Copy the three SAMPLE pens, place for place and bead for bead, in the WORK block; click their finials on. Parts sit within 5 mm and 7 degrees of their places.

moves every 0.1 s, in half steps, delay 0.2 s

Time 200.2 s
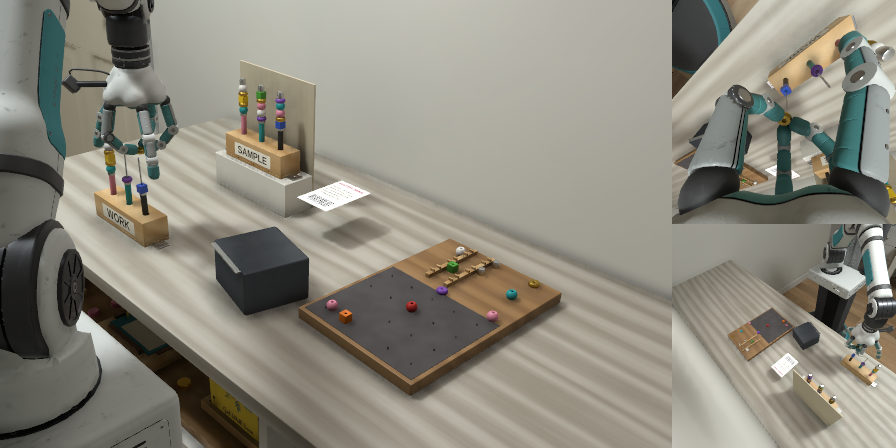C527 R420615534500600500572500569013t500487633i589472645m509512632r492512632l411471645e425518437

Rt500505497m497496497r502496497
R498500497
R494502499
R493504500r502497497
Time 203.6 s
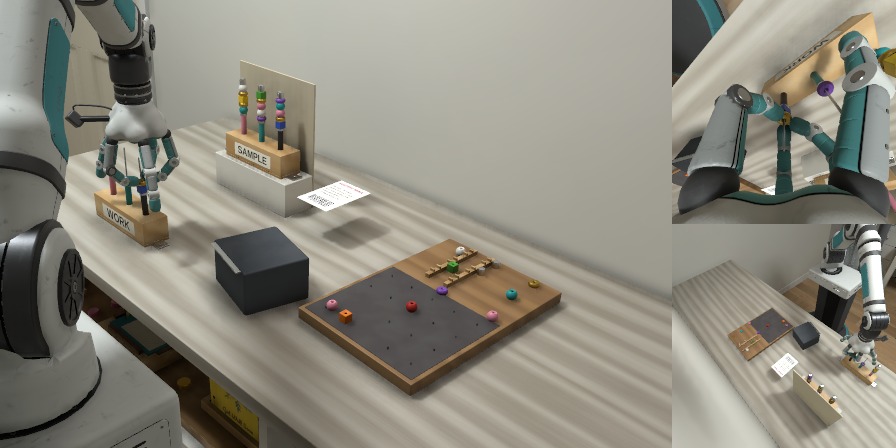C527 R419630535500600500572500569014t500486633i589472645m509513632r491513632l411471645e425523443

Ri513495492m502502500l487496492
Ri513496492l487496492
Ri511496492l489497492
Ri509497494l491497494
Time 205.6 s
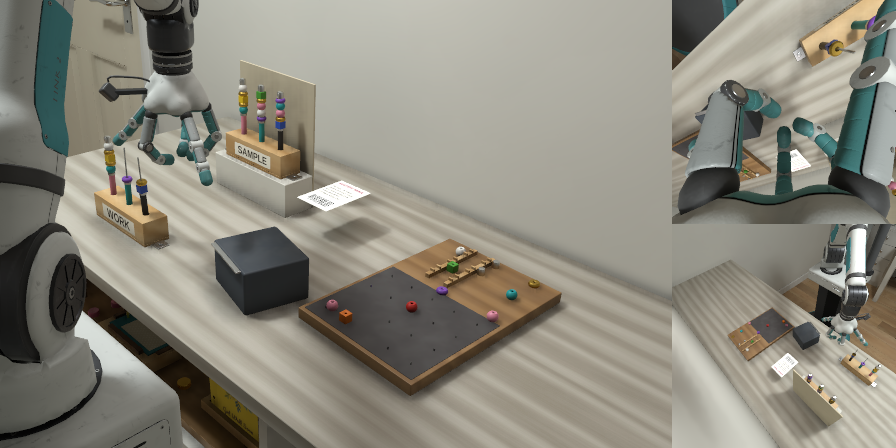C527 R444614518500600501564500577022t500481633i612463630m511515632r489516632l387463629e433509425

R604514440499488498500
R606516441499488498500
R606518441500488500500
R607518443500488500500
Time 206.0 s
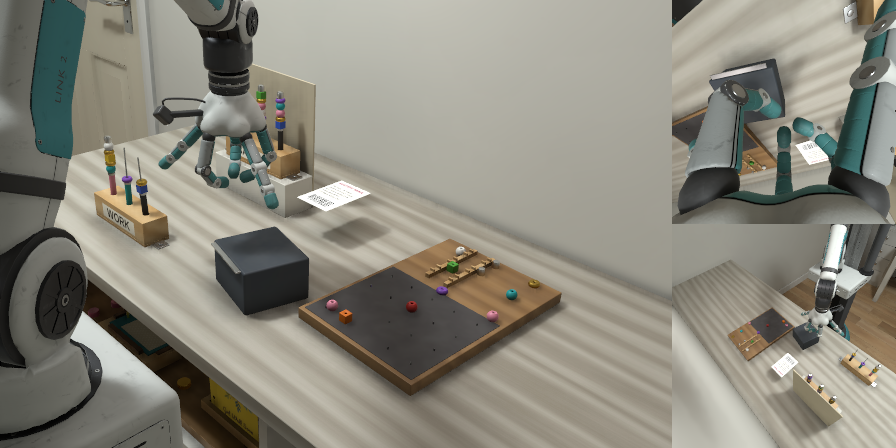C527 R470618503500600500556500583022t500481633i612463630m511515632r489516632l387463629e440507418

R608518445499490498500
R607520447500490497500
R609520449500488497500
R610522451499488498500
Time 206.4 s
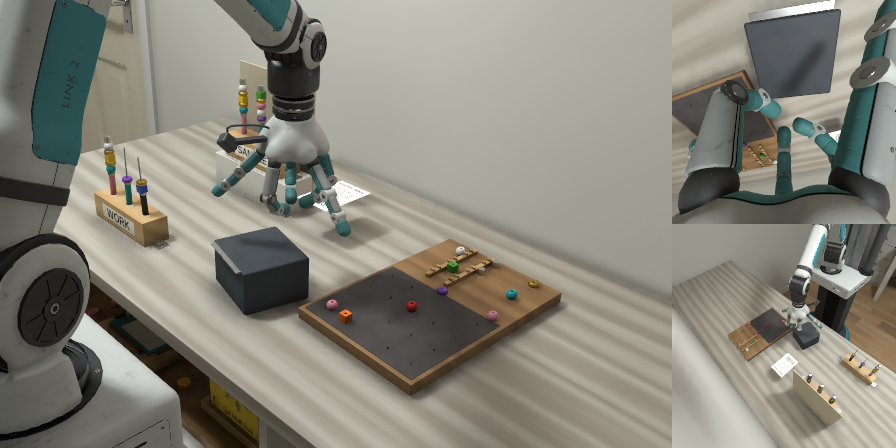C527 R491622492499600501550500587022t500481633i612463630m511515632r489516632l387463629e448507416

R609522453499490498500
R609524453499490498500
R611524455500488497500
R610528458502488499500
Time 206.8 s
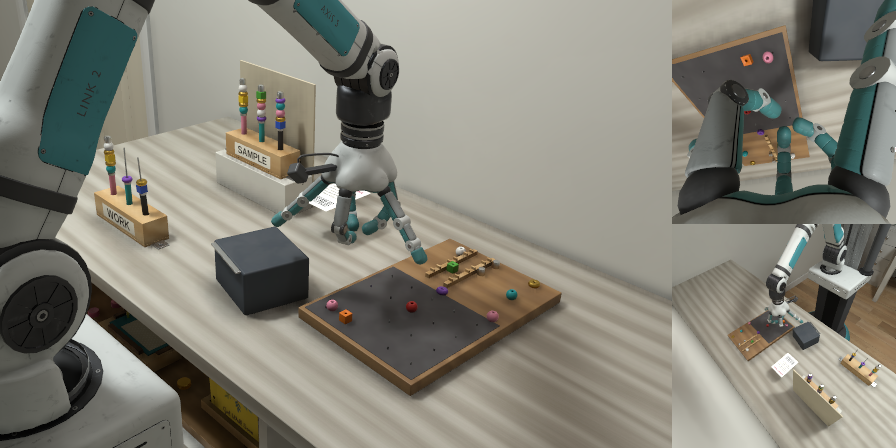C527 R519629481499600500541500591022t500481633i612463630m511515632r489516632l387463629e459511417

R610528461500490500500
R611530462499490498500
R609532463500488497500
R600532468500490497500
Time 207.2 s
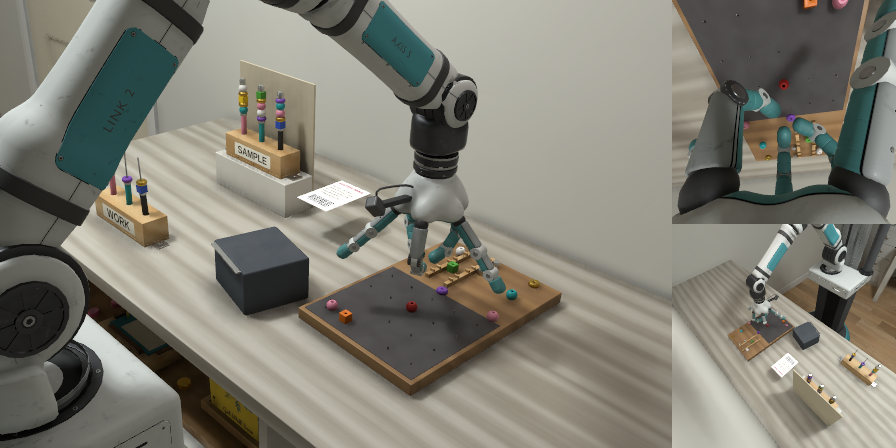C527 R544636472499600500533500595022t500481633i612463630m511515632r489516632l387463629e473519418

R586528472500494497500
R564522479500496497500
R539514486499496498500
R518506494
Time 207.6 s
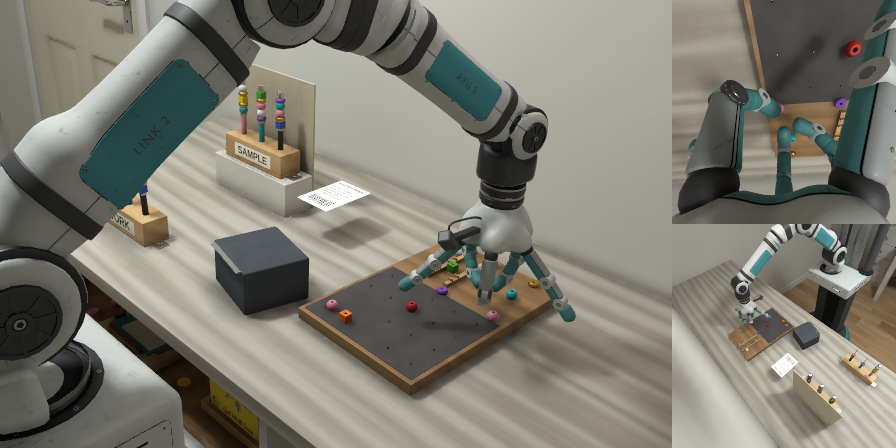C527 R560641467500600500528500596022t500481633i612463630m511515632r489516632l387463629e485529418

R506500498502500499500
hold
hold
hold
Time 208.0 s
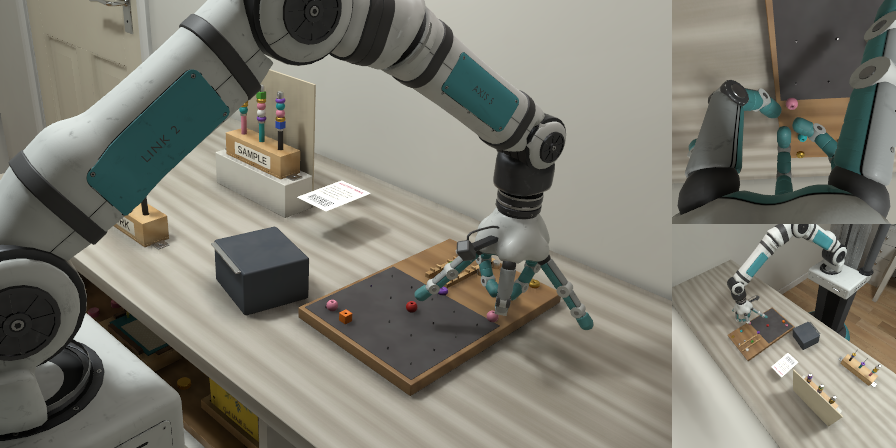C527 R562642466500600500527500596022t500481633i612463630m511515632r489516632l387463629e487531418

hold
R497498500
hold
R497498500
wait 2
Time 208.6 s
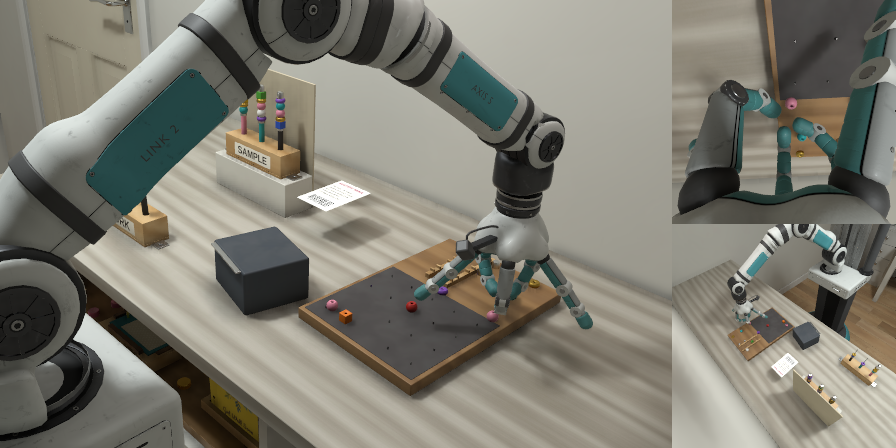C527 R562642467500600500527500596022t500481633i612463630m511515632r489516632l387463629e486531418

hold
R495512504
R493526507
R493530507
R495526504
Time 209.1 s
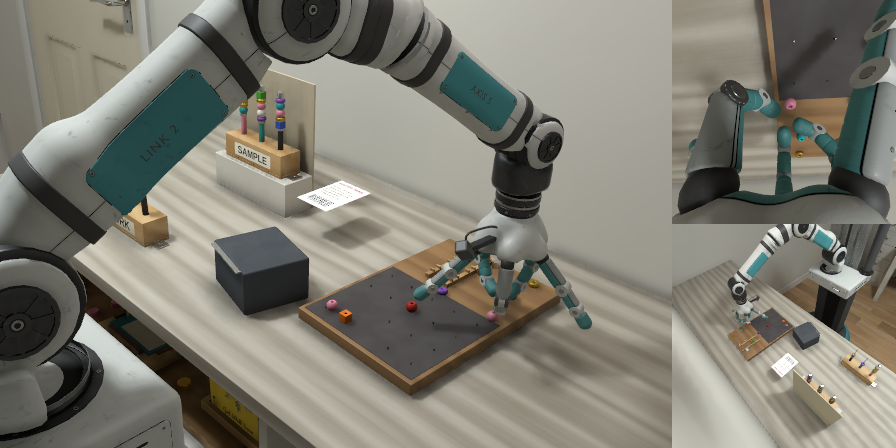C527 R561645468500600500527500596022t500481633i612463630m511515632r489516632l387463629e487532419

R496522501
R497518500
R500510500
hold
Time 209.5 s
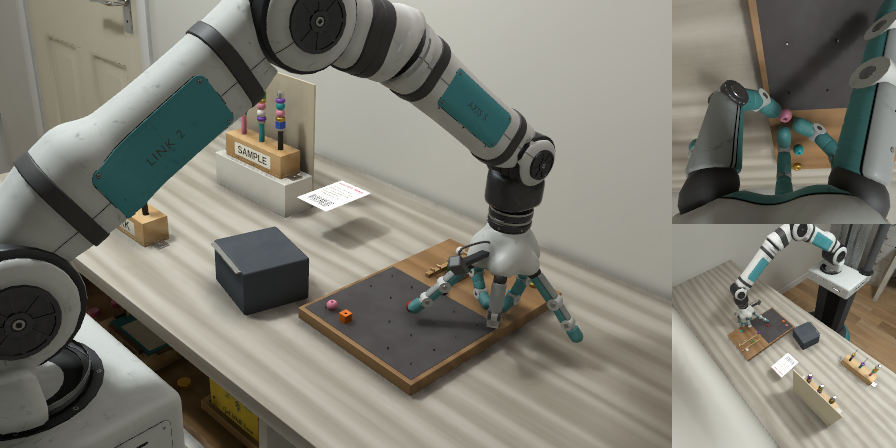C527 R561651468500600500527500596022t500481633i612463630m511515632r489516632l387463629e488534420

hold
hold
Rt500504500i501500499m498498500r502497500
Rt500505500m497496500r503496500
Rt500505500r503496500
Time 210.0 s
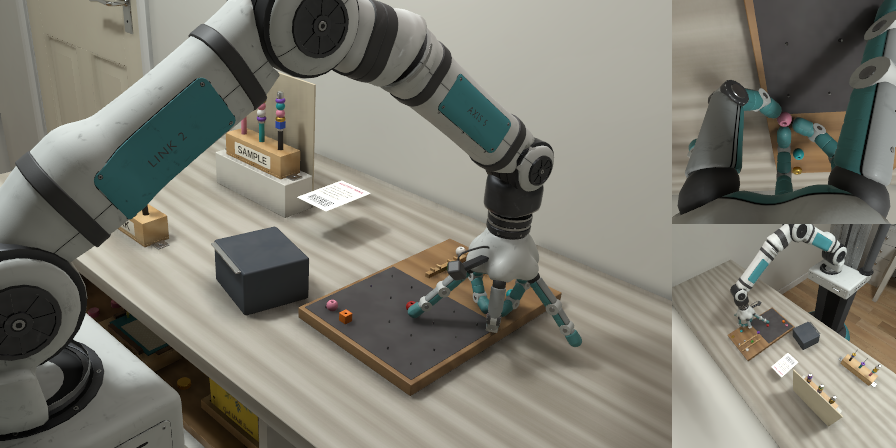C527 R561651469500600500527500596021t500482633i612464630m511515632r489515633l387463629e488535421

Rt500501500m499500500r500499500
Rt500503498i501500499m499498498r501498498l502501502
R499500498t500505495i498501502m497496496r502497496l506502505
Rt500506495i494502505m497495496r503496496
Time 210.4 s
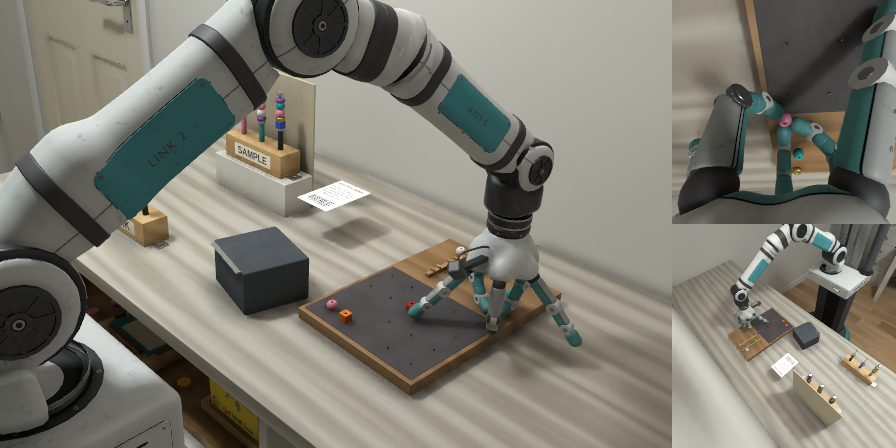C527 R561651469500600500527500596015t500485633i611464631m509513633r491512632l387463629e488535421

Ri493502506l506502505
R499488498t500503498i493502506m498497498r502498499l506502505
R499472498t500503499i494502505l506502505
R486456501l506502504
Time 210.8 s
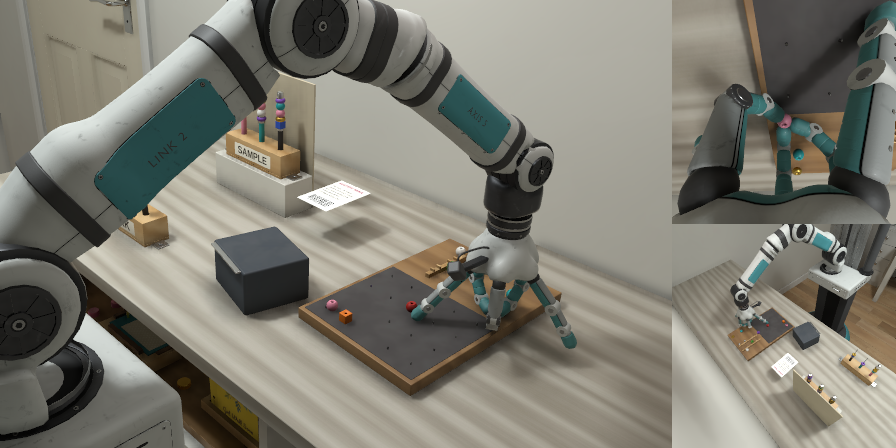C527 R561650469500600500527500596012t500487631i605466636m508512632r492511631l394466635e488534421

R459446508500504500500i497501502l506502504
R428446517500508500500l507502504
R404454525500510500500m499496498l507502504
R391460529498510501500t500504497l507502504
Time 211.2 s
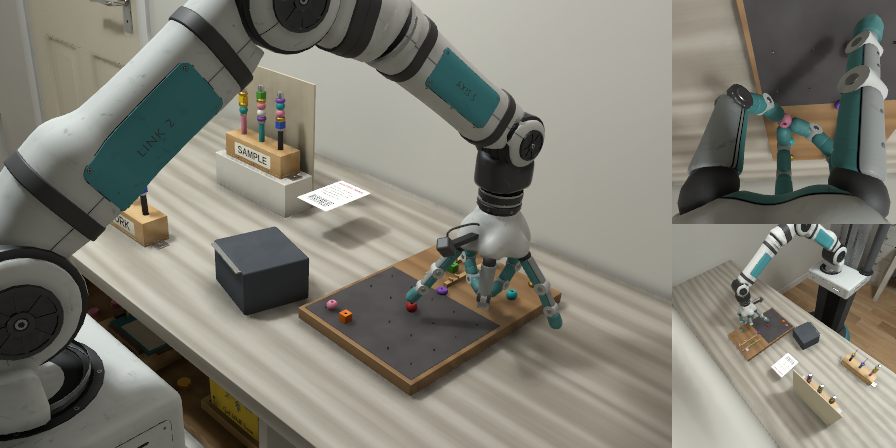C527 R552640471500600501530499595012t500487632i598468641m508512632r492511631l402468640e481526419

R386464533498510501500m498496497l506502503
R386468533500512500500t500505496m497495497r502497498
R387470535501512502500l503501501
R386470537500512503500t500506496r503497498
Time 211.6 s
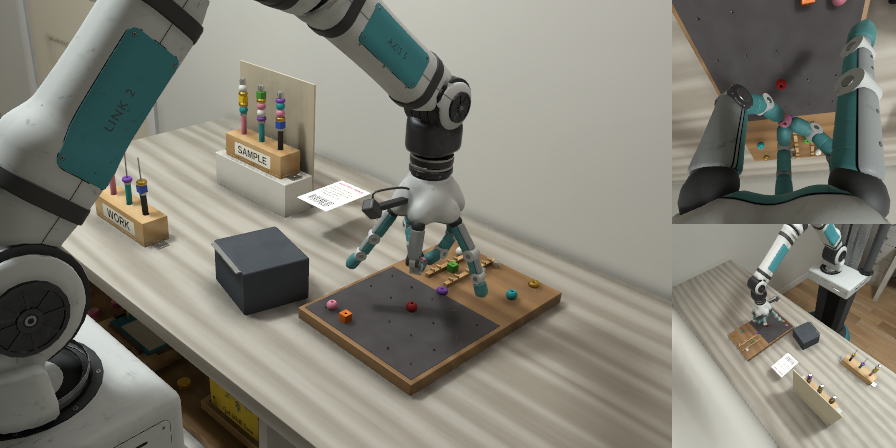C527 R524632479501600500539500592012t500487632i597469642m509512632r492511631l409471644e465515418

R388472539500512503500
R389474541501510502500
R388474543501510502500m497495496
R389474545501512502500
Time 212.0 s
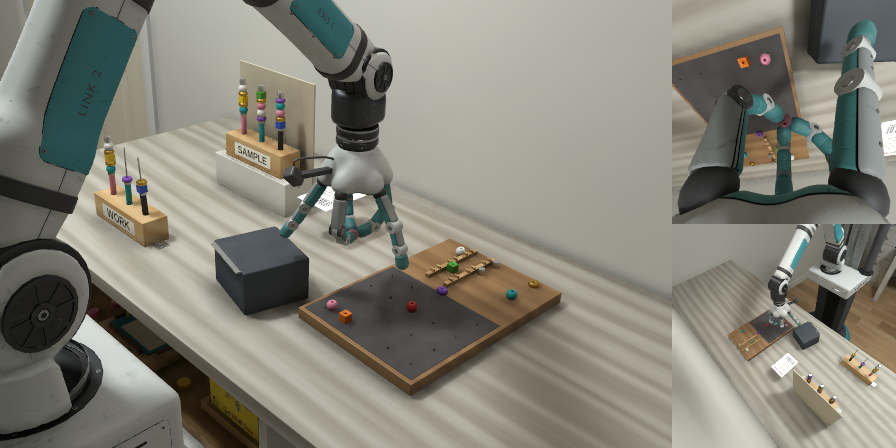C527 R502627488501600500546500589011t500487632i597469642m509512632r492511631l411471645e453509417

R391476547501512502500
R389478548500512503500
R390478549500512503500
R391478551501512502500
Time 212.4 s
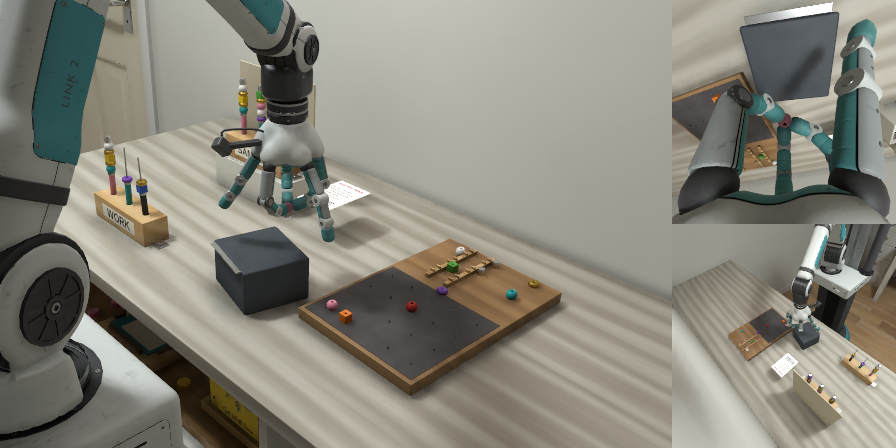C527 R475621500500600500555500584011t500487632i597469642m509512632r492511631l411471645e443507418

R393480553501512502500
R394482554500512500500
R395484556501510502500
R396486558501510502500
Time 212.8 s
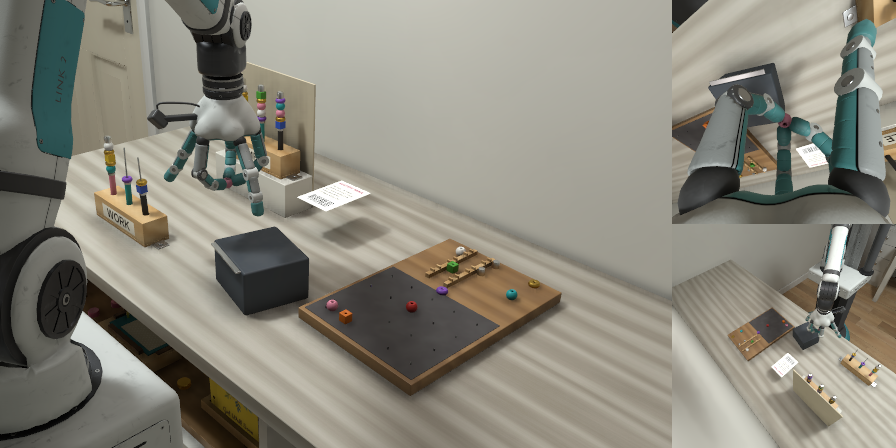C527 R454618511501600499562500579011t500487632i597469642m509512632r492511631l411471645e436508422

R396488560501512502500
R402490558501512502500
R411494554501510502500
R430498543501506502500
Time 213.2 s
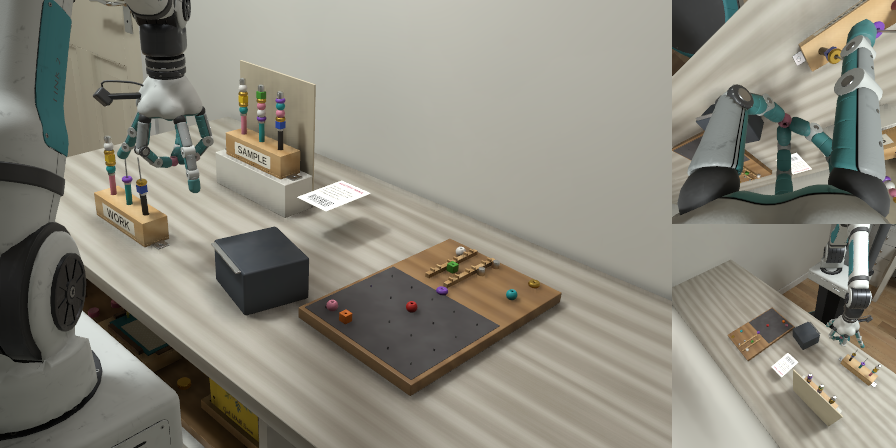C527 R431615525501600499568500573011t500487632i597469642m509512632r492511631l411471645e429513431

R449498529501504502500t500504497
R472498515501504502500m497496497r502498498
R488498504t500503498r502498499
Rm498496498
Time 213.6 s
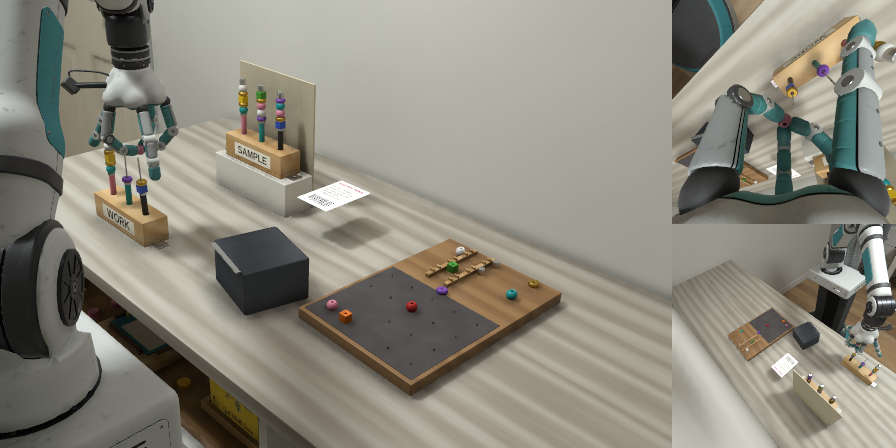C527 R419615533500600499572500570011t500487632i597469642m508512632r492511631l411471645e425517437

hold
Rm498496497
hold
hold
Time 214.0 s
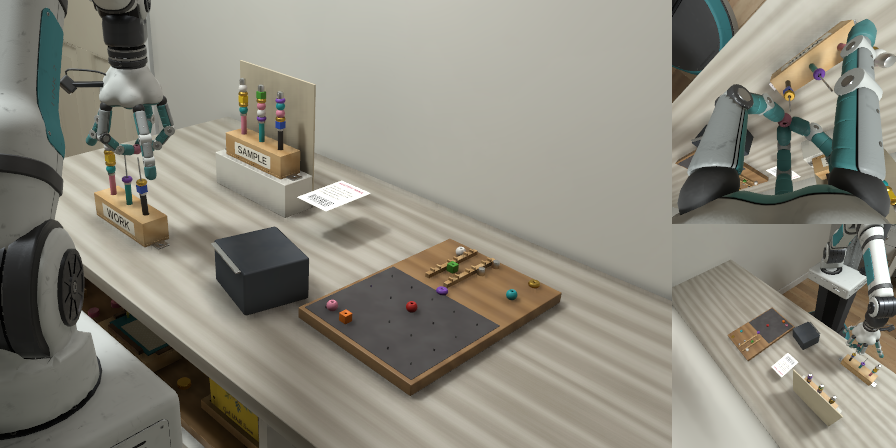C527 R419615533500600500572500570012t500487632i597469642m509512632r492511632l411471645e425518437

R502498496
hold
R502496496
hold
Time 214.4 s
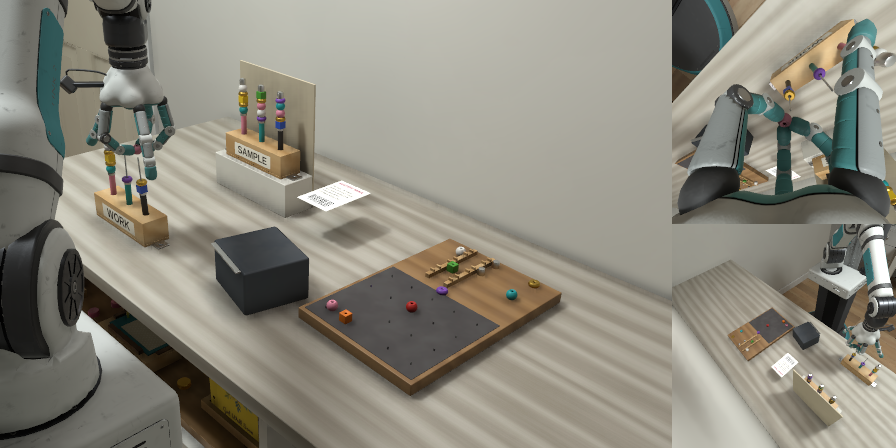C527 R419615533500600500572500570012t500487632i597469642m509511632r492511632l411471645e425517437

hold
hold
R498502501
R498504504
R496506505
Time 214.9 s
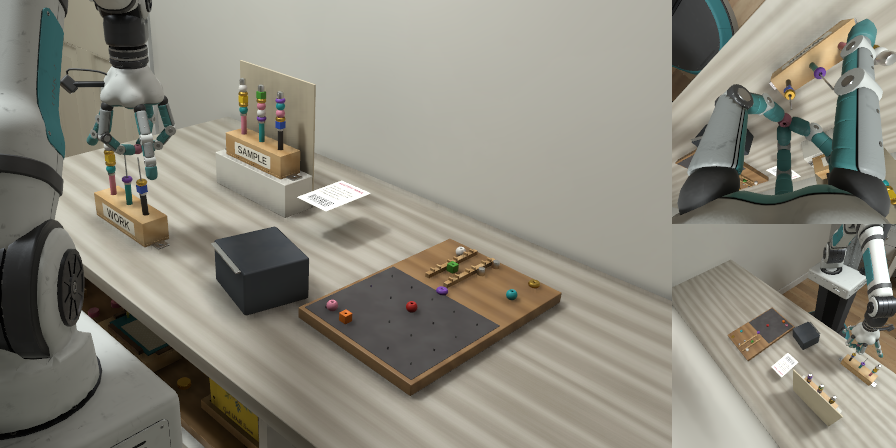C527 R419615533500600500572500570012t500487632i597469642m509511632r492511632l411471645e425518437

R496506505
R498506504
R498508501
R500508497
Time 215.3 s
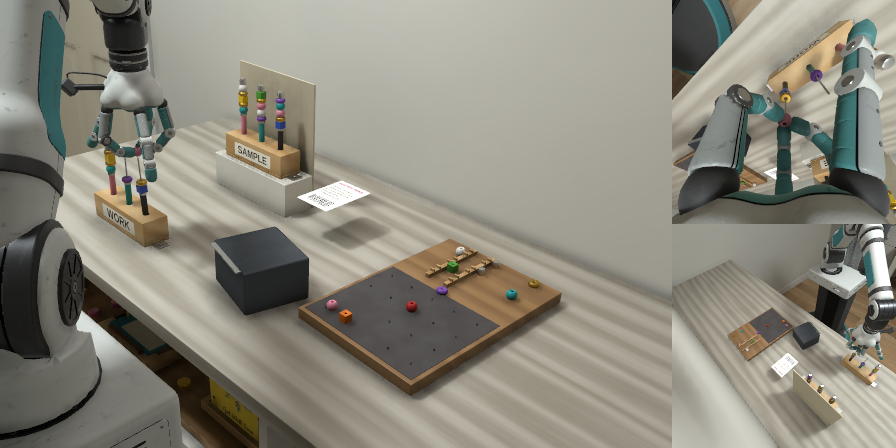C527 R418618535500600499572501570012t500487632i597469642m509511632r492511632l411471645e425519439

R500508497
R500504497502500499500
hold
hold
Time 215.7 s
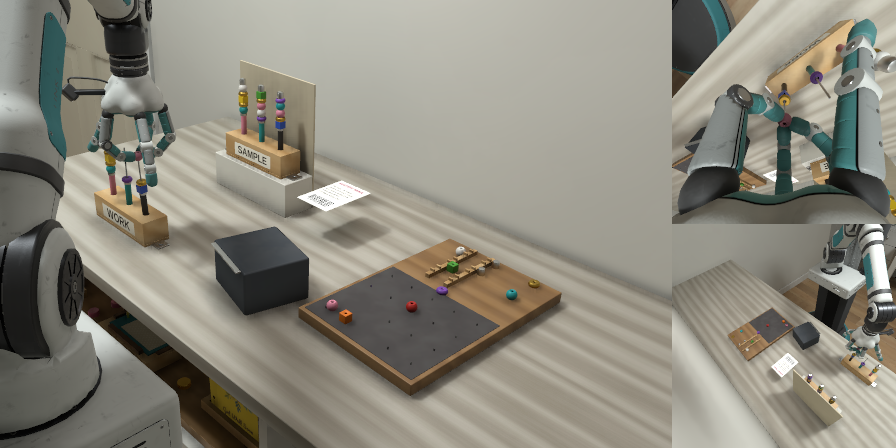C527 R418619535500600500572500570012t500487632i597469642m509511632r492511632l411471645e424520439

R500498497
R500512497
R502526496
R503530498
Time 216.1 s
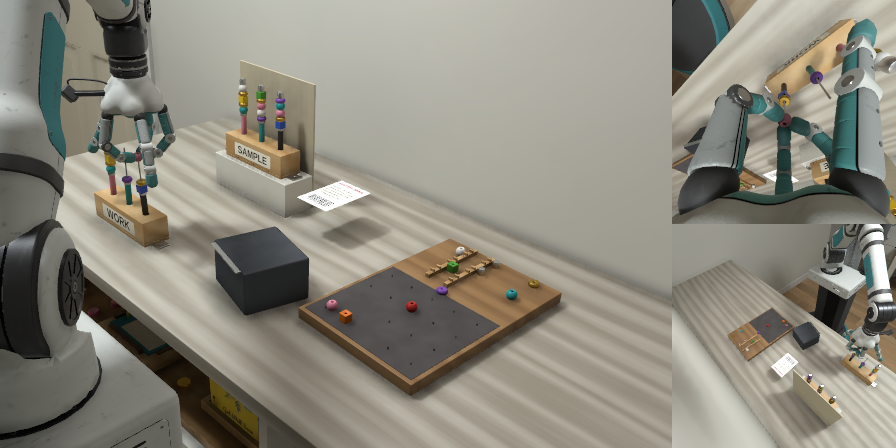C527 R418622535500600500572500570012t500487632i597469642m509511632r492511632l411471645e424520440

R503528498
R502522496
R500516497
hold
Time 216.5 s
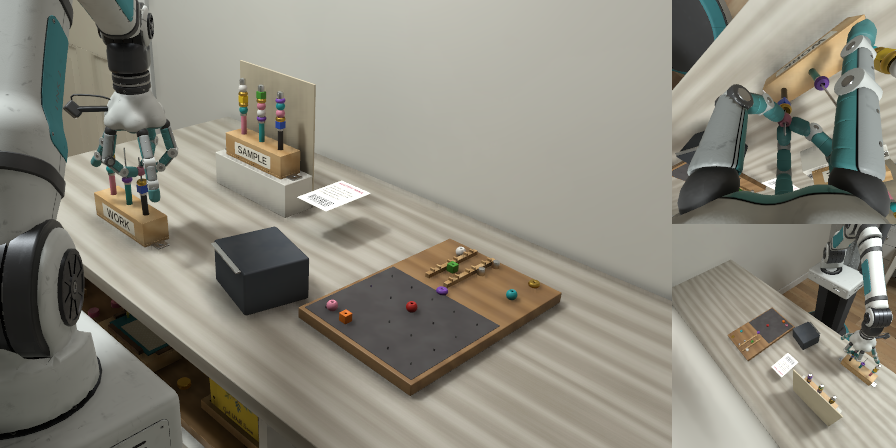C527 R419627535500600500572500570012t500487632i597469642m509511632r492511632l411471645e424522442

hold
hold
R499498496t500502499i502499499m499498499r501499499
Rt500500501i501500500m500499500r500499500
R500498497t500499500m500501500r500501500
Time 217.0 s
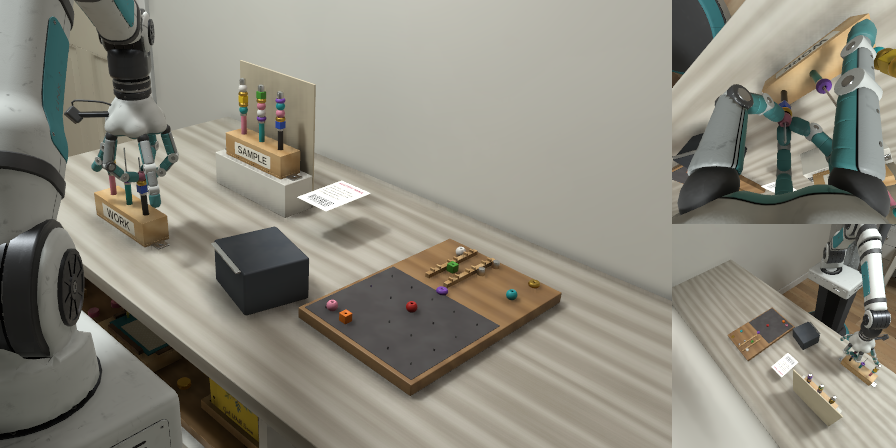C527 R419628535500600500572500570012t500487632i597469642m509511632r492511632l411471645e424522442

Rm501501500r499501500
Rt500499499r499502500
Rt500498499i502499499m501501500l498500499
Rt500496499m502503499r498503500
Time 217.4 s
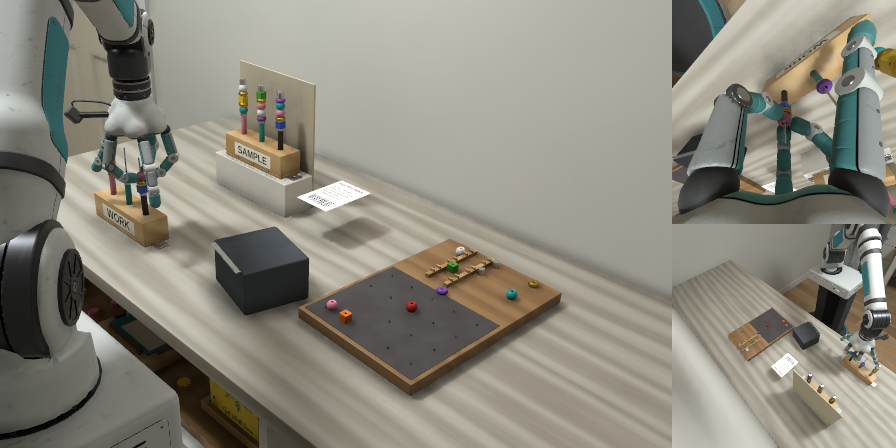C527 R419628535500600500572500570014t500485633i596469643m509513633r491512632l411471645e424522442

hold
Rt500498500i508497494m501502500l490496494
Rl485494491
Ri507498494l486495491
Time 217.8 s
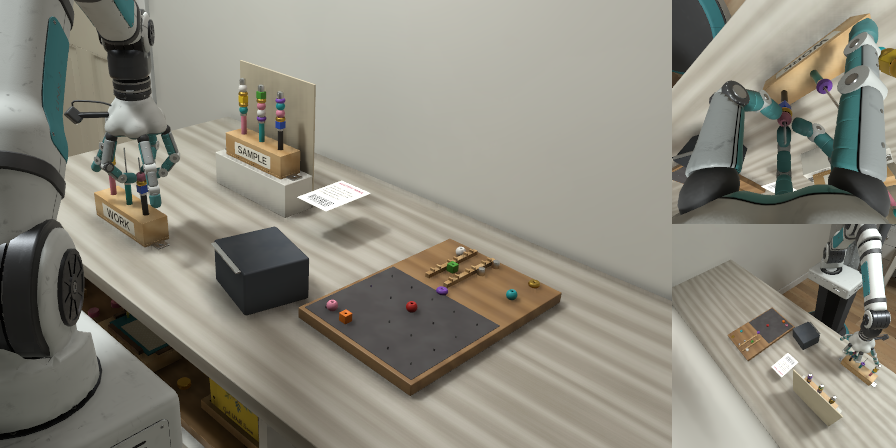C527 R419628535500600500572500570021t500481632i599468641m511515632r490514632l408470643e424522442

Ri507498494l490497493
Ri508497493l491497493
Ri507498494
hold
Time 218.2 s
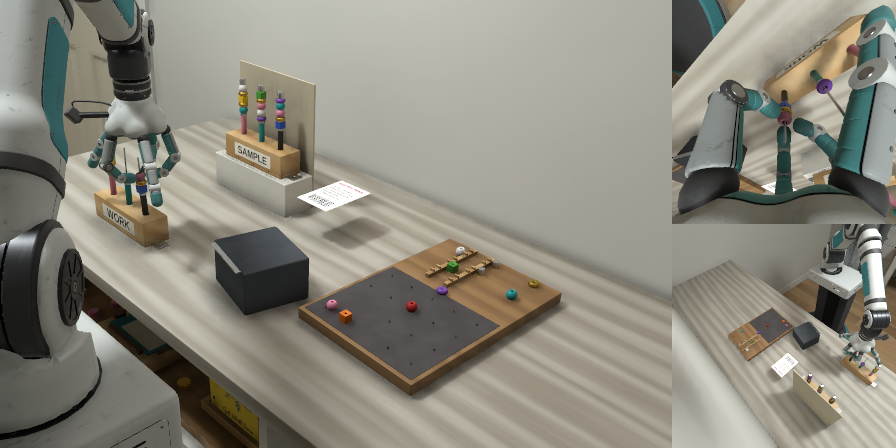C527 R419628535500600500572500570022t500481632i607466634m511515632r489515632l394465634e424522442

R500486497i502499498l499500499
R499468498
R500446497l499500499
R506422495500498500500
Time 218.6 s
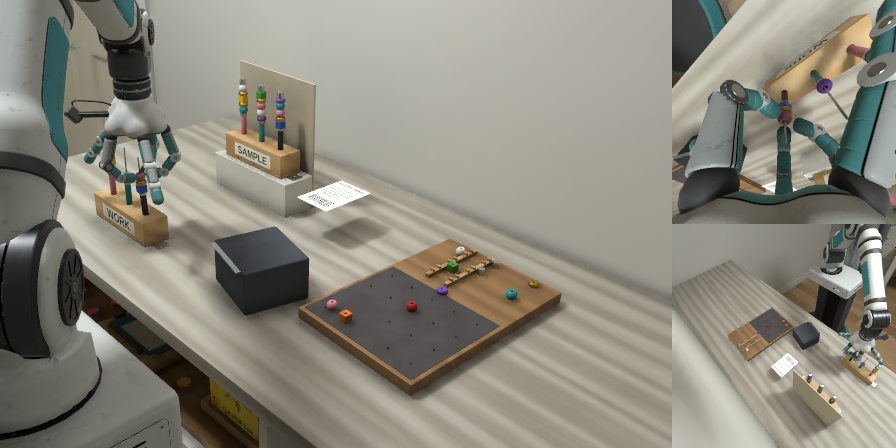C527 R419625535500600500572500570022t500481632i612463630m511515632r489515632l389464631e424521441

R537428493500496500500l497499497
R583462489500490500500
R616494483498486501500
R624504480500486500500
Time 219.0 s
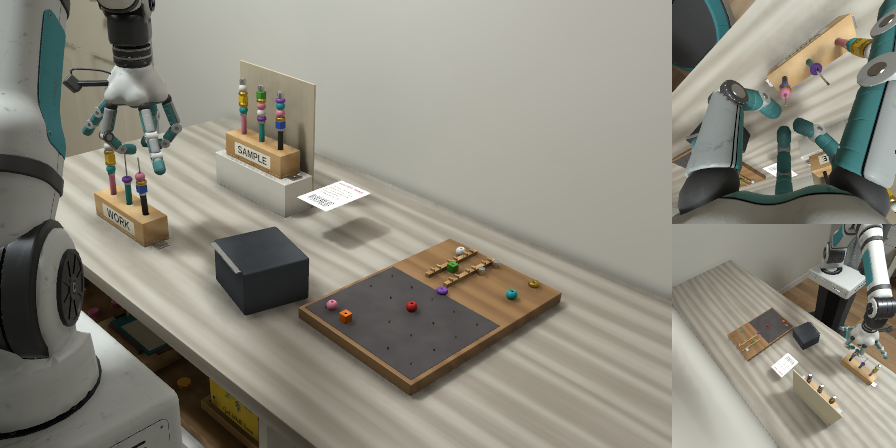C527 R425613534500600500570500572022t500481632i612463629m511515632r489515632l389464631e428517436

R622508478500486500500
R618510476500486500500
R619512474500486497500
R619514471500484497500
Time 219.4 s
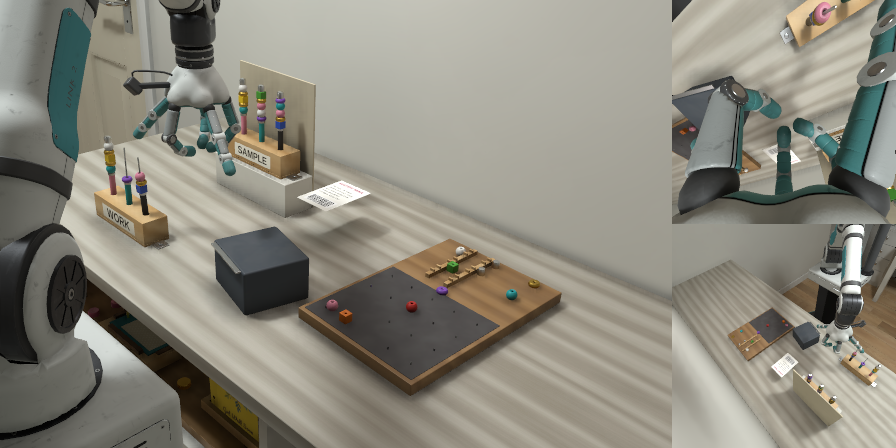C527 R455615529499600500560501580022t500481632i612463629m511515632r489515632l389464631e438517435

R618514469500484500500
R619516466500484500500
R618516465500486497500
R616516463500486497500
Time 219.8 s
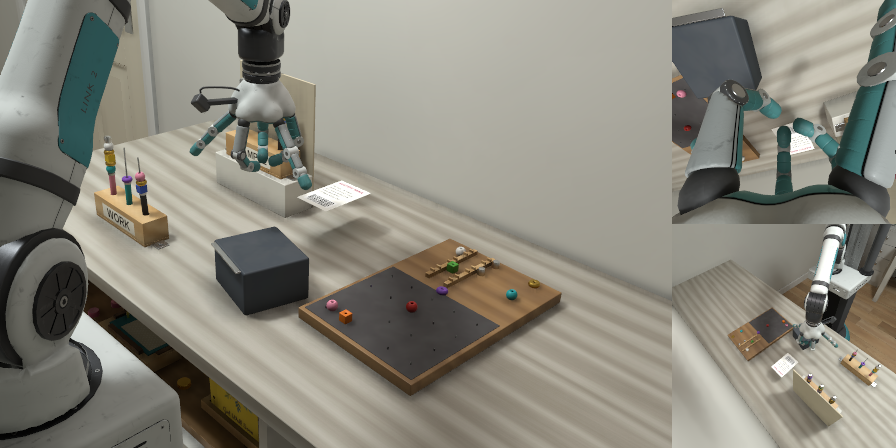C527 R478618523499600500551500586022t500481632i612463629m511515632r489515632l389464631e448518434

R614518460499486498500
R613520458500486500500
R613522458502486499500
R613522455500486497500
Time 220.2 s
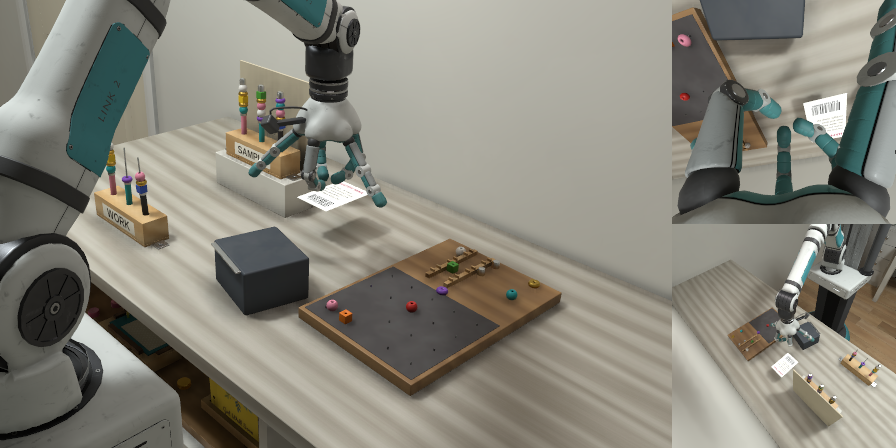C527 R504623515500600500541501591022t500481632i612463629m511515632r489515632l389464631e459522433

R611522452499484498500
R610524451500484500500
R610526448502486499500
R609526446500486497500
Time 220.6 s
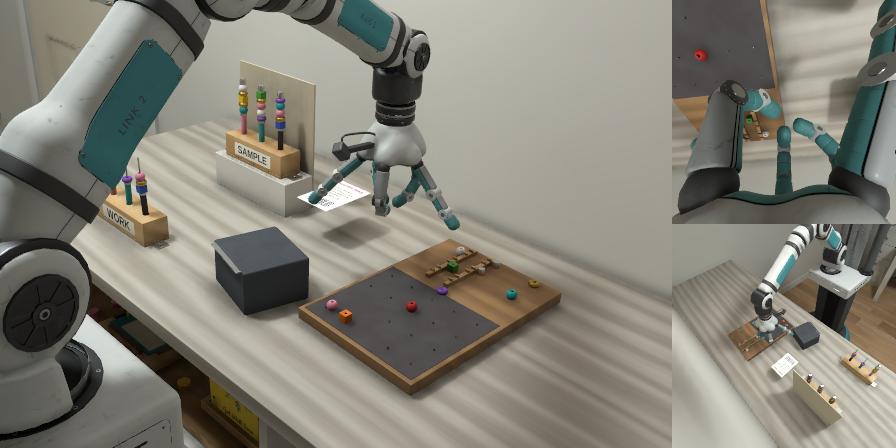C527 R529628505499600500530500595022t500481632i612463629m511515632r489515632l389464631e471528432

R606528446500486497500
R605530444500486500500
R598530444500486500500
R587530447500488497500
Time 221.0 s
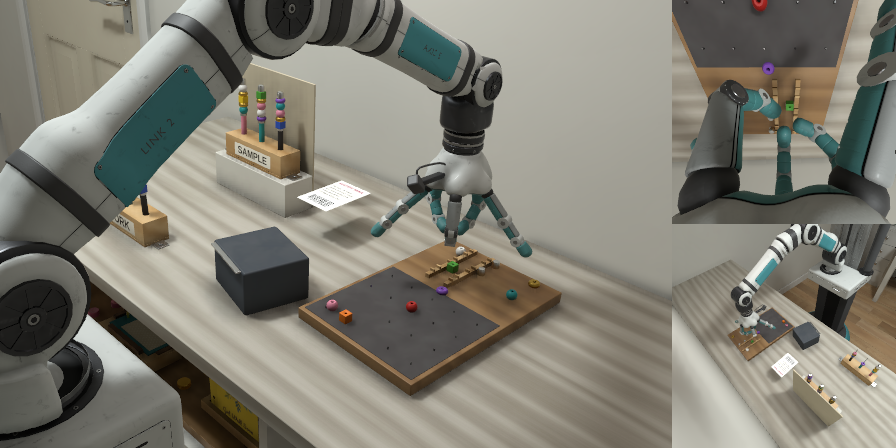C527 R553635494500600500519500598022t500481632i612463629m511515632r489515632l389464631e484538429

R570526457500492497500
R549518469500494497500
R527510483
R509502491
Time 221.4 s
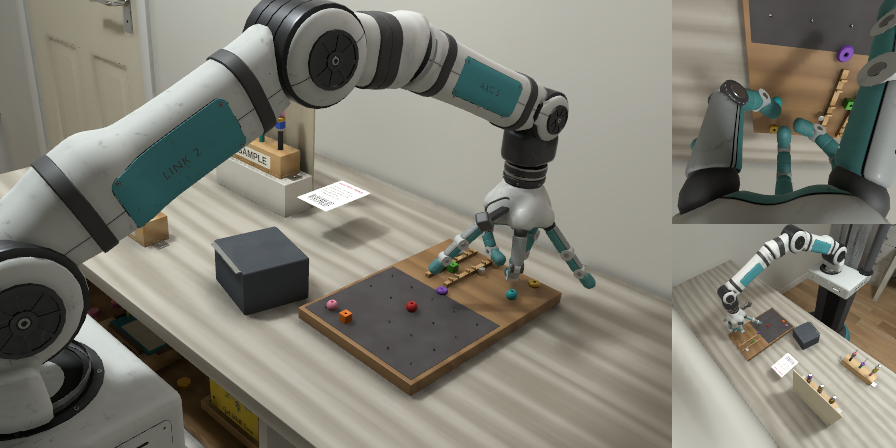C527 R572641483500600500510500599022t500481632i612463629m511515632r489515632l389464631e493547427

R500498497500500500500
hold
hold
R492512503
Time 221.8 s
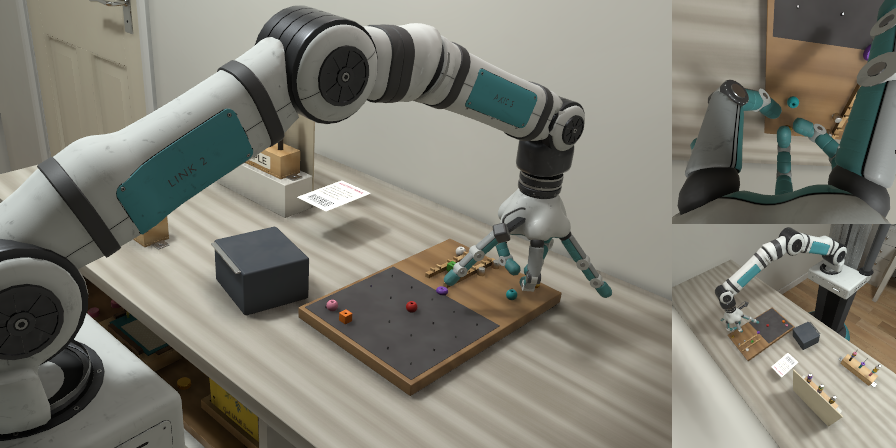C527 R574642482500600500510500600022t500481632i612463629m511515632r489515632l389464631e494548427

R485524506
R485528506
R491526504
R494524502
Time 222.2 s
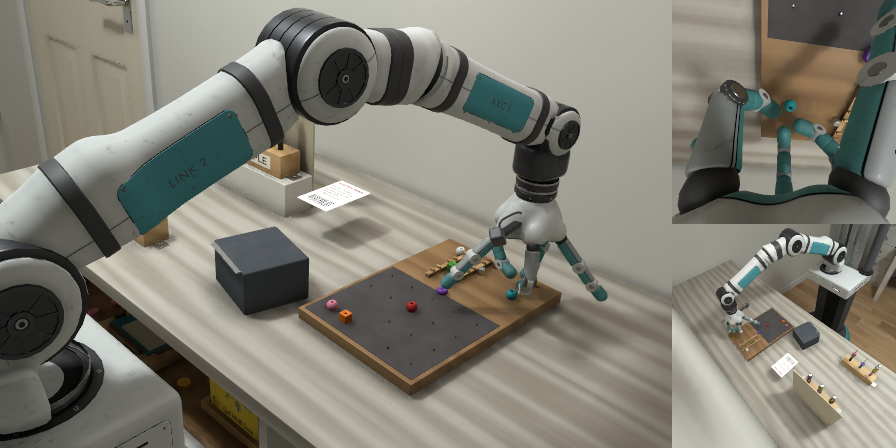C527 R572646483500600500510500600022t500481632i612463629m511515632r489515632l389464631e493548428

R497522500
R499512498
hold
hold
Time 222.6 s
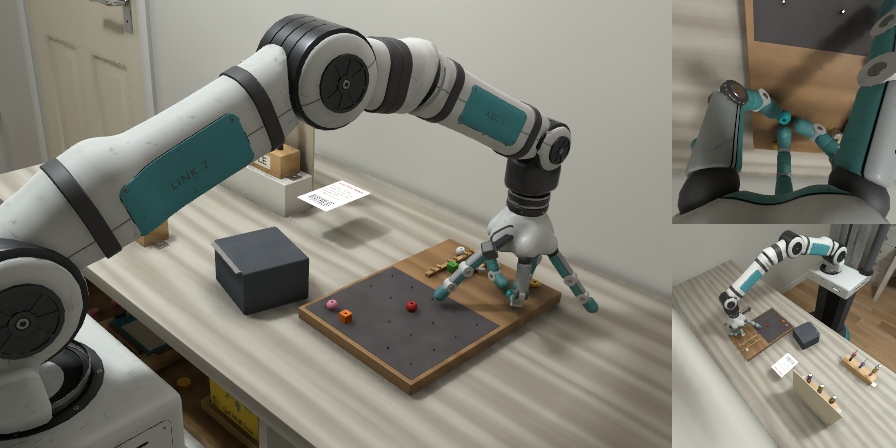C527 R571651484500600500510500600022t500481632i612463629m511515632r489515632l389464631e494550428

hold
hold
hold
R497498500
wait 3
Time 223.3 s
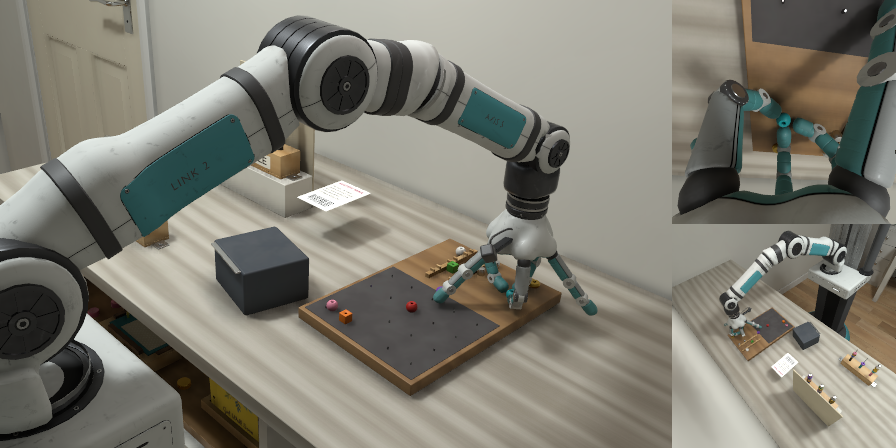C527 R571651484500600500510500600022t500481632i612463629m511515632r489515632l389464631e494550429

Rt500503500m498498500r502498500l499500498
Rt500505500m497496500r502497500
hold
Rt500504500m497496500r502497500l497499497
Rt500501499i500500501m499499499r501498499l497499497
Rt500503497i495502504m498497497r502497497l499500499
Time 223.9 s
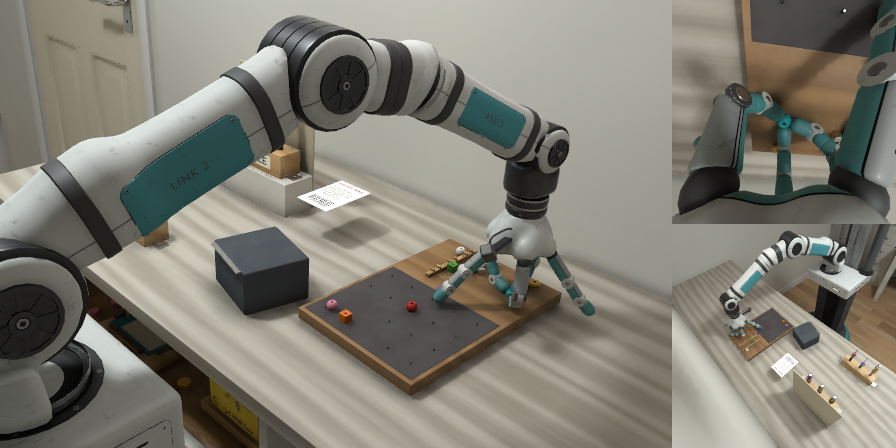C527 R571651484500600500510500600013t500486633i612463629m508512633r491512633l391465633e494550429

Rt500505495i494502505m497496495r503495496l503501502
Ri492503507r503496497l505501504
R500488497t500505497i495502504m497496497l505501504
R500472497i496502503l503501502
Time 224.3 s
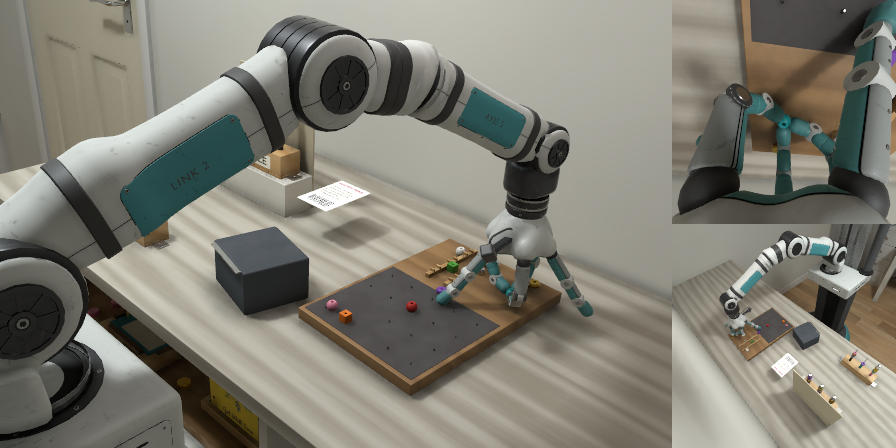C527 R571651484500600500510500600012t500487631i605466636m508511631r491511631l396466637e494550429

R482456498500502500500i497501502m498497498r504496497l502501501
R450446496500506500500
R420446498500510500500l503501502
R394454500500512500500l505502503
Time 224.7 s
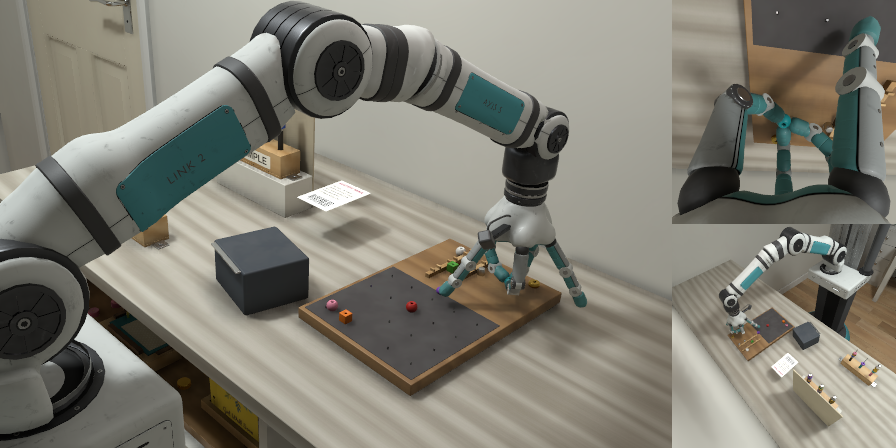C527 R566643484500600500512500599011t500487631i597469642m508511631r492511631l400468640e490542427

R381462502500514500500
R377464504500514500500
R377466507500514503500i503499498l504501502
R376470513500516503500
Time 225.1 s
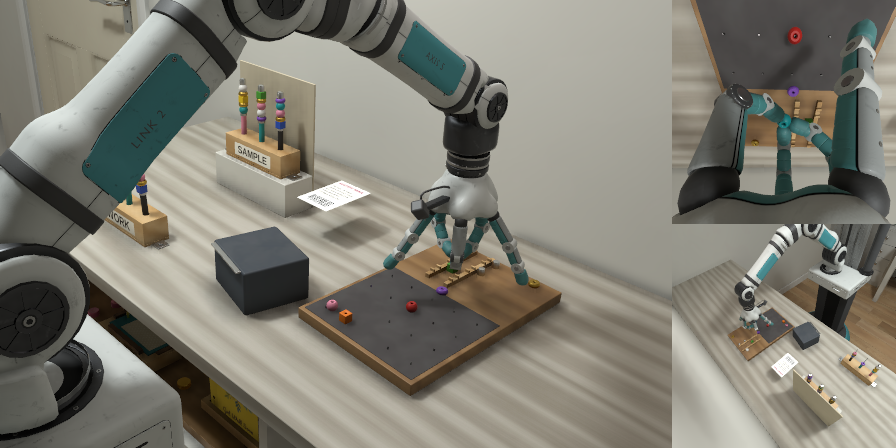C527 R541634485501600500522499598011t500487631i597469642m508511631r492511631l405469642e474523423

R377472517498516501500
R378472522498516501500l503501501
R379472523500516503500
R378474526501514502500
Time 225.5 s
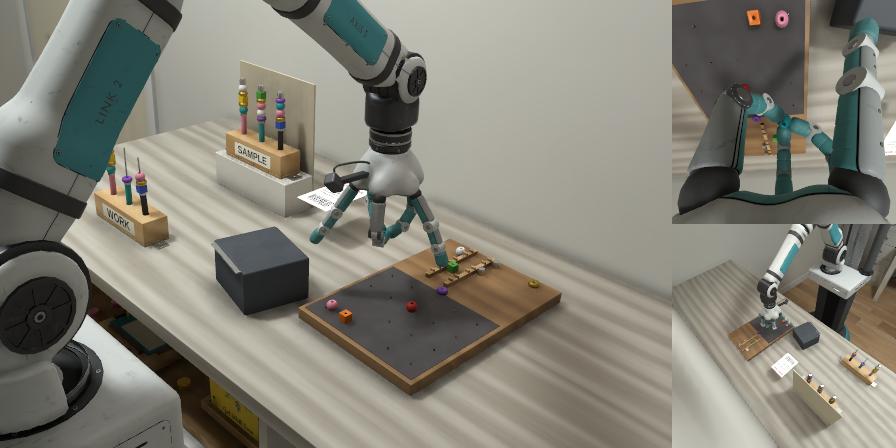C527 R514628489501600500534500594011t500487631i598468641m508511631r492511631l408470644e459513420

R379474530501514502500l502500501
R381476534500516503500
R383478540500516503500
R383478542501516502500
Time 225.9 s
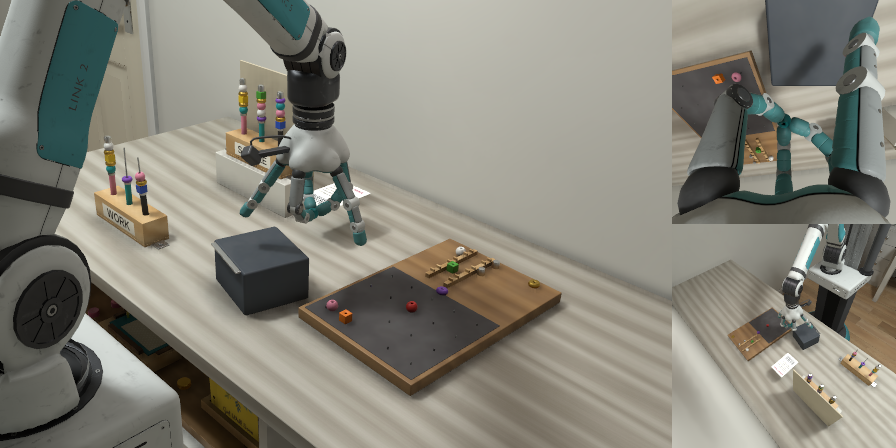C527 R487623496501600500545500589011t500487631i598468641m508511631r492511631l411471645e447508418

R384480544501516502500
R386480547501516502500
R387482552501516502500
R388484556501514502500
